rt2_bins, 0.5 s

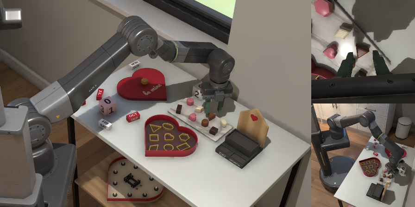R 420 -614 56, 0 0 -100, 22 -98 0, 38. Base. Camera -1076 -381 1360, 76 -1 -65, 4 -100 6

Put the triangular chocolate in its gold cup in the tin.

0 129 128 119 128 128 130 166 128 128 128
